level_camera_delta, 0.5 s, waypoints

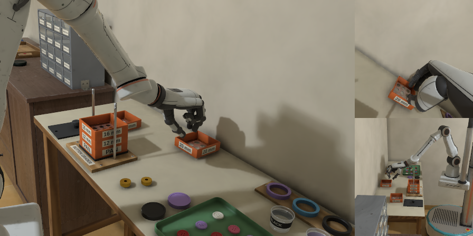R 69 442 1000, 31 92 24, 72 -40 57, 21, tips 21 45 176, 34 88 178, 9 88 178, -14 57 94, -30 55 85. Base. Camera 1331, 3 38 93, 100 -9 0

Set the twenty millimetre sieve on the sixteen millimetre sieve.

R498556502502500498499t500500500i500499500r500501500l500500500
